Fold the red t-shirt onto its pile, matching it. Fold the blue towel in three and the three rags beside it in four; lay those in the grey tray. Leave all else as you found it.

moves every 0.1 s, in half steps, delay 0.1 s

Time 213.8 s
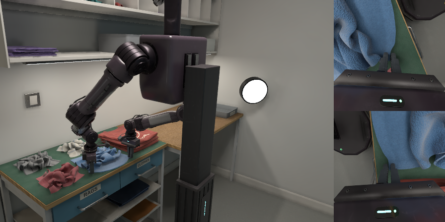C516 R448683597497600502414496550006e529597566 L403683548499600504532504405007e418578480

hold
R500504500500500500497 L499504503500500500497
hold
hold
hold
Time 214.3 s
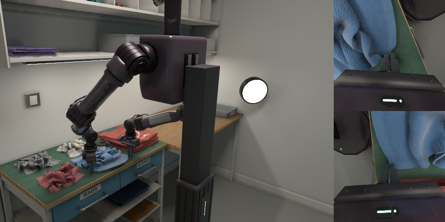C516 R448682597497600502414497550005e529597566 L403683549500600504531504405003e418578481

L500504496499500503497
hold
hold
R499502498501502502500 L500500496500494500500
R500496500501504504500 L502494493503490501500
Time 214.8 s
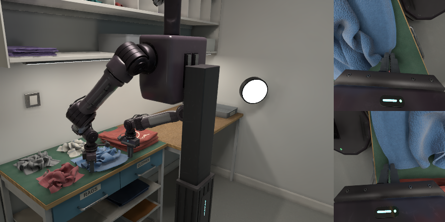C516 R448682597497600502414497550005e529597566 L403683549499600504531504405003e418578480

R502488499501504504500 L504486492503486501500
R501482497502504506500 L504478492503482503500
R502476499503506507500 L505470496506478504500
R503470501505508507500 L506468493508478504500
R503466501505506509500 L507468495510478505500
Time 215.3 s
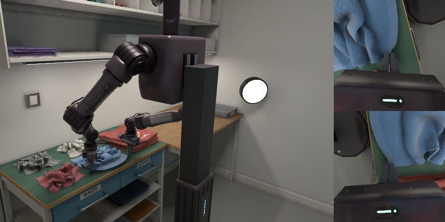C516 R447679597493600504416492554003e532598564 L403678548496600506545508411003e418578474

R500468500506506511500 L506468498510478509500
R501468502509506512500 L504466500511478511500
R501466502509506512500 L504466500512480508500
R501466502509506512500 L504466500512480508500
R501468502509506512500 L504466499511478511500
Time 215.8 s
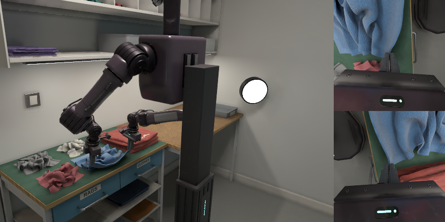C516 R447669598484598512421480558003e540597564 L404669547487598515561520423003e419577463

R501468504509506512500 L502466499511478511500
R501466504509506514500 L502466499510480509500
R499460503509504514500e521496505 L503462501512484510500
R496452508512502515500 L501454502514488514500
R493444511513500518500 L500444504515492518500
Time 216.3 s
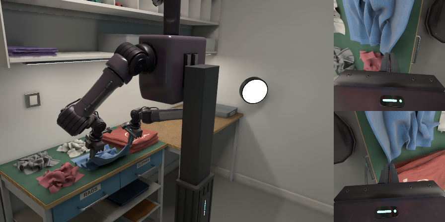C516 R447660599473594521427466559003e547596566 L404660547474594521572533439003e420575454

R492440514514498520500 L498438507514494520500
R492436514516496520500 L497436510514496520500
R492436514516496520500 L495436510516498520500
R490436514514498520500e520494518 L495434510517498522500
R492434514516498520500e516494515 L495432510517498522500
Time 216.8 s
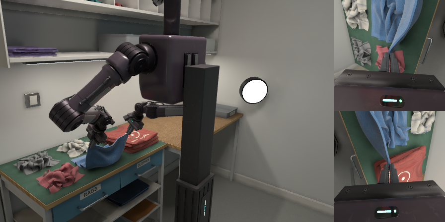C516 R444643602457584533434446552003e555594573 L403643549457585532567553448003e418568447

R492434512516498520500 L495434508516496520500
R492434514516498520500 L495434508514496520500
R489434515514498520500 L492432512514498520500
R485432516513500518500 L487430516514498520500
R485432516513500518500 L483430517513500518500
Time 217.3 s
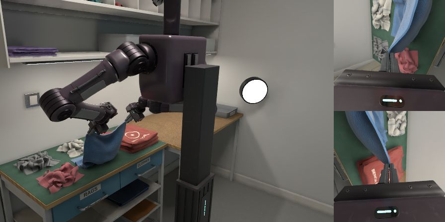C516 R441625606442569543445428542003e560593578 L401625551442570542556572459003e411559446

R485430516513500518500 L480430516513500518500
R487430516513500517500 L482430515513498518500e472478534
R487430516513500517500 L484430515513498518500
R485432516513500518500 L484430515513500518500
R486432514513500518500 L485432516513500518500
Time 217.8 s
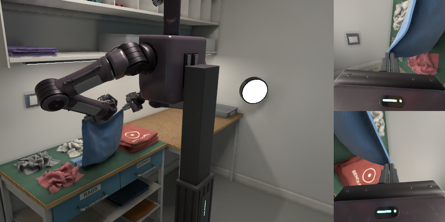C516 R436606610432553550457415532003e558593581 L396606556432554550543584468003e403552454

R487440511510500515500 L486438514511498517500
R491448510509500514500 L489448511509498514500
R495462508508500510500 L494462507508500510500e502508510
R498476505505500507500 L498474505505500507500e505512502
R501486502 L501486502
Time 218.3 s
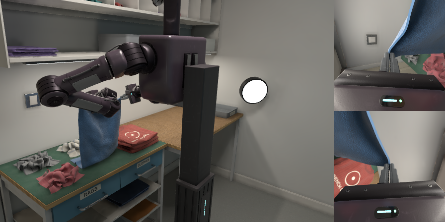C516 R433591614426539554469408523003e556593584 L392591559426539554532592477003e401552461

R502494499
L504498499503500501500
hold
hold
hold
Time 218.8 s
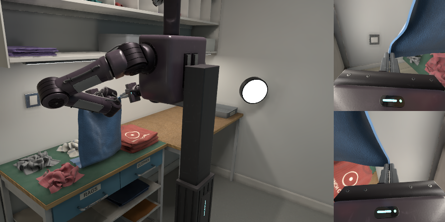C516 R432590614425537555470407523003e555593584 L392590559425538555531593478003e402553461

hold
L504498500
hold
L504498500
hold
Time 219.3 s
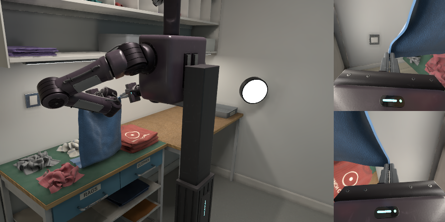C516 R432590614425537555470407523003e555593584 L392590560425538555531593478003e402553461

hold
hold
hold
hold
hold
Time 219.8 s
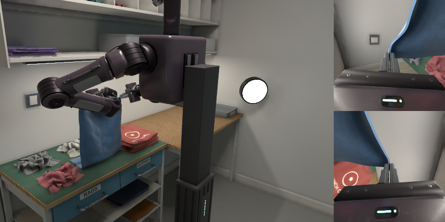C516 R432590614425537555470407523003e555593584 L392590560425538555531593478003e402553461

hold
hold
hold
hold
hold
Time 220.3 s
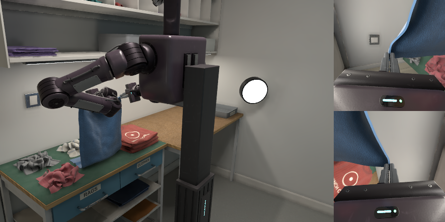C516 R432590614425537555470407523003e555593584 L392590560425538555531593478003e402553461

hold
hold
hold
hold
hold
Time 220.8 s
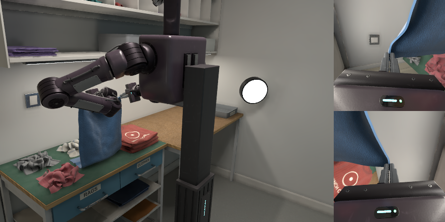C516 R432590614425537555470407523003e555593584 L392590560425538555531593478003e402553461

hold
hold
R500488500501500504500 L502486499501500504500
R497476499504500505500 L500474500502500506500e504508499
R496462500505500507500 L498462501505500507500e509512495
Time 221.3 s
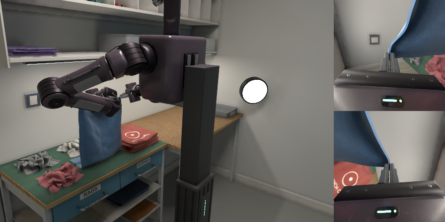C516 R432589614425536555471407522003e555593584 L392589560425537555530593478003e401553461

R493452498507500508500 L496454500508500510500e510514492
R491444499509500512500 L494446500509500512500e511516489
R489438500509500514500 L491440499509500512500e516518485
R489438500509500512500 L491436499509500514500e518520485
R491436499509500512500 L494436500509500514500e517522489
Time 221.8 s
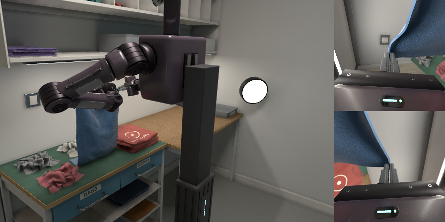C516 R429576614422526557479403516003e550595584 L390576560422527557522596484003e404557458

R496436500506500511500 L496438501508500510500e516520496
R498438501505500509500 L499436503505500509500e515524501
R501438502505502509500 L501436502505500509500e517528506
R501438502505502509500 L501438502505500509500e516528509
R501444502505500507500 L501444502505500509500e515524511
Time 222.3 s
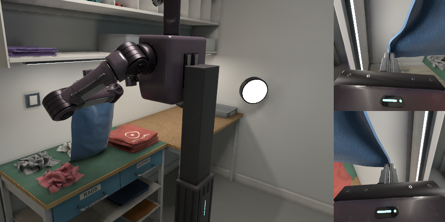C516 R427559614421516559488401510003e541596583 L388559560420517558513599490003e409564457

R502454499504500505500 L503454501505500507500e513522512
R502466499504500505500 L503466501504500505500e511516511
R502476499 L504476500503500503500e507512508
L504486499e506504504
R504496500
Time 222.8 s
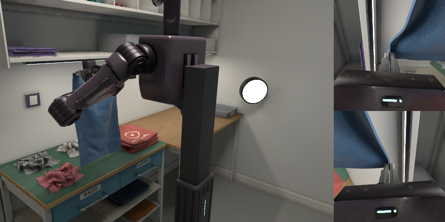C516 R427548615420510559492401506003e533597583 L387548561420511559509599493003e412569459

hold
hold
hold
hold
hold
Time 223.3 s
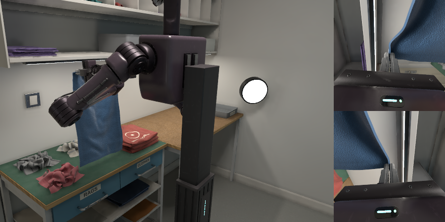C516 R427547615420510559492401507003e533596583 L387547561420511559509599494003e412569459

hold
hold
hold
hold
hold
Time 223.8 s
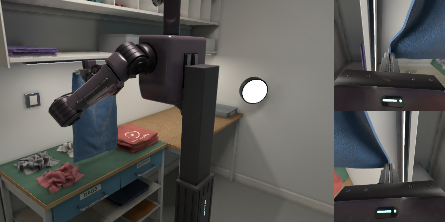C516 R427547615420510559492401507003e533596583 L387547561420511559509599494003e412569459

hold
hold
hold
hold
hold
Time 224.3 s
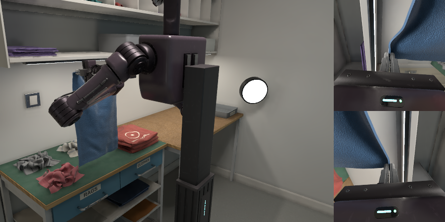C516 R427547615420510559492401507003e533596583 L387547561420511559509599494003e412569459

hold
hold
hold
hold
hold
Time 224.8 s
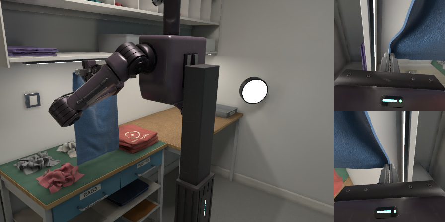C516 R427547615420510559492401507003e533596583 L387547561420511559509599494003e412569459

hold
hold
hold
hold
hold
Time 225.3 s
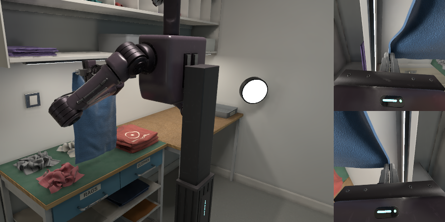C516 R427547615420510559492401507003e533596583 L387547561420511559509599494003e412569459

hold
hold
hold
hold
hold
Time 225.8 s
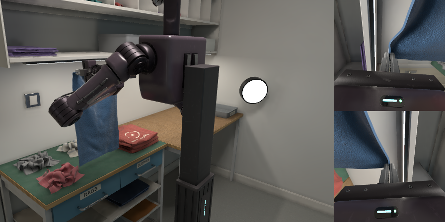C516 R427547615420510559492401507003e533596583 L387547561420511559509599494003e412569459

hold
hold
hold
hold
hold
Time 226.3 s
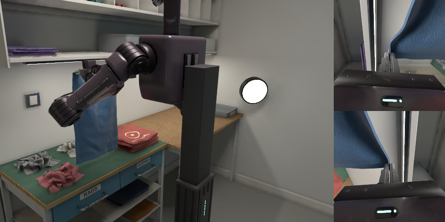C516 R427547615420510559492401507003e533596583 L387547561420511559509599494003e412569459

hold
hold
hold
hold
hold
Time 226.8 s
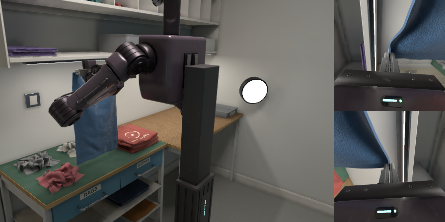C516 R427547615420510559492401507003e533596583 L387547561420511559509599494003e412569459

hold
hold
hold
hold
hold
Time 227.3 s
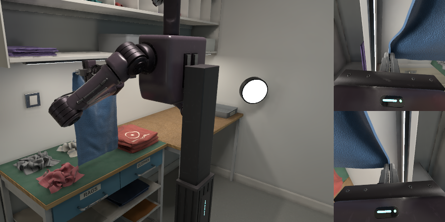C516 R427547615420510559492401507003e533596583 L387547561420511559509599494003e412569459

hold
hold
hold
hold
hold
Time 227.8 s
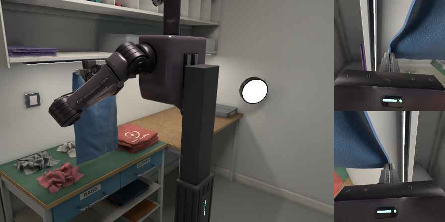C516 R427547615420510559492401507003e533596583 L387547561420511559509599494003e412569459

hold
hold
hold
hold
hold
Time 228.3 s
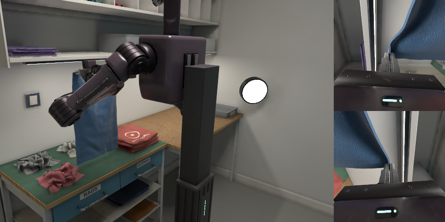C516 R427547615420510559492401507003e533596583 L387547561420511559509599494003e412569459

hold
hold
hold
hold
B498500500
B490500500
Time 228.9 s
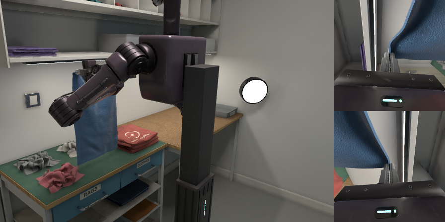C516 R427548615420510559492401507003e533596583 L387547561420511559509599494003e412569459

B477500500
L513494495 B463500500
B452500500
B444500500
B441500500
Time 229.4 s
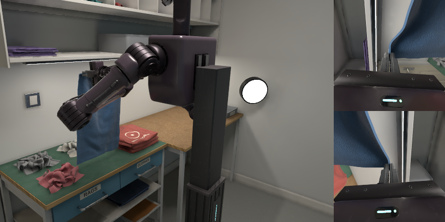C516 R442547604420510559492401507003e546596574 L401547550420511559509599494003e425569450

B442500500
B447500500
B454500500
B465500500
R499500503 B479500500
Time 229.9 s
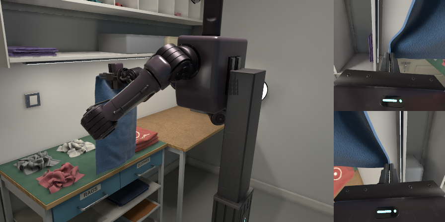C516 R466547586420510559492401506003e569596556 L426547532420511559508599494003e449569432

hold
B500497500
B502493500
B501488500
B500483500
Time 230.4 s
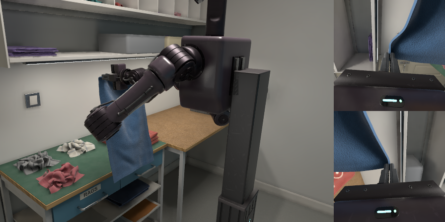C516 R467548587420511559492401507003e574596554 L427548533420511559509599494003e454569430

B499478500
B500474499
B501470499
B501466500
B501462500
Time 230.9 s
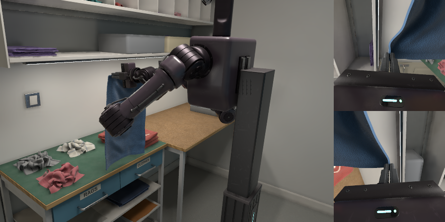C516 R477547598420510559492401506003e582596564 L437547544420511559509599494003e461569441

B501458500
B502454500
B502450500
B501447499
B501445499
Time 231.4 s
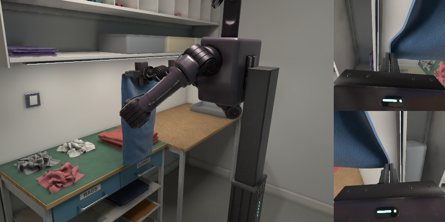C516 R491547619420510559492401506003e596596584 L451547564420511559509599494003e475569461

B502442499
B502440500
B502438500
B502436499
B502434499
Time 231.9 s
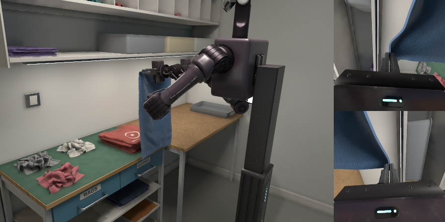C516 R510547646420510559492401506003e614596611 L470547592420511559509599494003e493569488

B502433500
B502432500
B502431499
B502431499
B502432499
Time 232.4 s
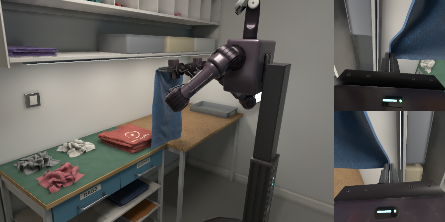C516 R532547678420510560492401507003e636596642 L492547624420511559509599494003e514569519

B502433500
B502433500
B502434500
B502436499
B502437499
